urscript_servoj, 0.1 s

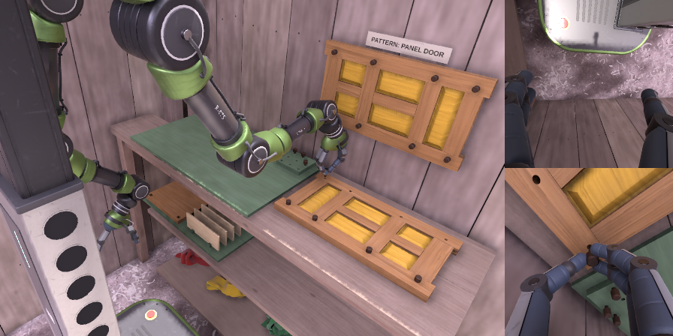R joints -1 27 70 -19 -63 -144, 695 -240 914, 1 5 -100, -86 51 2, 4, tips 0 -10 144, 12 11 146, -12 11 146. L joints 0 -20 68 0 -98 0, 109 221 619, -17 0 -98, -98 0 17, 126, tips 0 75 145, 12 -74 147, -12 -74 147. Torso joints 706. Base. Camera -258 -734 1574, 63 56 -54, 68 -73 5
servoj([-0.0097, 0.4793, 1.2209, -0.3353, -1.1007, -2.5210]) # right
rq_move(248) # right
set_thumb([0.000, -0.010, 0.144]) # right
set_index([0.012, 0.011, 0.146]) # right
set_middle([-0.012, 0.011, 0.146]) # right
servoj([-0.0055, -0.3499, 1.1909, 0.0026, -1.7129, 0.0046]) # left
rq_move(0) # left
set_thumb([0.000, 0.075, 0.145]) # left
set_index([0.012, -0.074, 0.147]) # left
set_middle([-0.012, -0.074, 0.147]) # left
set_torso([0.706])
set_base([0.000, 0.000, 0.0000])

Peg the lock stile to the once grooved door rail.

servoj([-0.0060, 0.4921, 1.1845, -0.3255, -1.0921, -2.5207]) # right
rq_move(255) # right
set_thumb([0.000, 0.003, 0.138]) # right
set_index([0.012, -0.001, 0.141]) # right
set_middle([-0.012, -0.004, 0.140]) # right
set_base([0.000, 0.000, -0.0002])
